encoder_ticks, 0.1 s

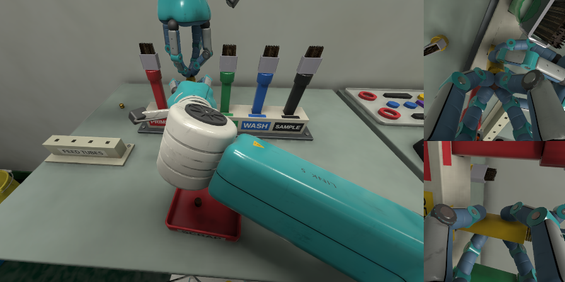R joints 29 -4 -65 88 -42 -61 111, 450 128 94, 91 33 -27, 42 -58 70, 28, tips 0 -21 122, 18 0 123, 0 21 122, -19 0 122. L joints 82 42 -79 98 -92 82 -29, 454 129 147, 0 1 -100, -18 -98 -1, 5, tips 0 9 121, 9 0 122, 0 -10 122, -10 0 122. Torso joints 524. Base. Head 12 46. Camera 155 18 268, 68 15 -72, 22 -98 0
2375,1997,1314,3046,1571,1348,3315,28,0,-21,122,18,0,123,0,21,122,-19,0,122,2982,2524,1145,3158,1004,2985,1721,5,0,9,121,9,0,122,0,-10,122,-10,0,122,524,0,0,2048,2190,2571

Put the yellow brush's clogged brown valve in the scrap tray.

2375,1999,1313,3046,1575,1351,3314,13,0,-2,113,-9,-2,106,0,-3,109,8,-2,104,2989,2529,1142,3159,1015,2980,1951,0,0,-8,109,-19,0,100,0,18,101,18,0,101,524,0,0,2048,2190,2571
